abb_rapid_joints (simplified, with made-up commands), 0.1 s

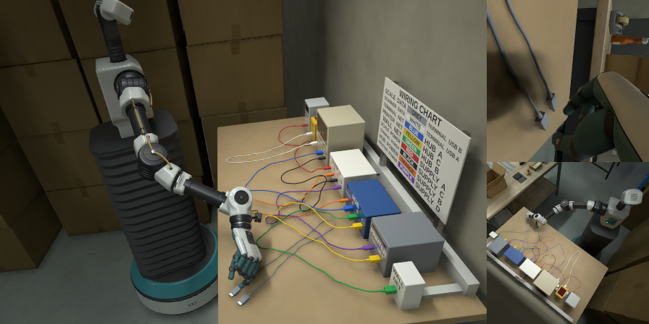R joints -12 65 55 14 -65 44, 142 -850 885, -66 -28 -69, 39 -92 0, 15, tips 16 26 125, 15 68 126, 6 43 74, -10 40 66, -21 39 60. Torso joints 370. Base. Camera 13 -1457 1658, 25 81 -53, 93 -36 -10
MoveAbsJ [-11.6,65.1,54.6,14.0,-65.0,44.4], v10, fine, tool0;
g_MoveTo 15.3;
Set_thumb [15.5,25.6,125.0];
Set_index [15.4,68.3,125.6];
Set_middle [6.0,43.4,74.4];
Set_ring [-9.6,39.9,66.0];
Set_little [-21.0,39.3,59.8];
Set_torso [370.2];
Set_base [0.0,0.0,0.0];

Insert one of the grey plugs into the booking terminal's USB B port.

MoveAbsJ [-6.8,60.5,49.0,8.3,-61.8,43.1], v300, fine, tool0;
g_MoveTo 15.4;
Set_thumb [15.6,25.6,125.0];
Set_index [15.0,67.5,125.3];
Set_middle [5.7,43.9,74.1];
Set_ring [-9.7,39.9,65.9];
Set_little [-20.8,39.4,59.9];
Set_base [0.0,0.1,0.0];
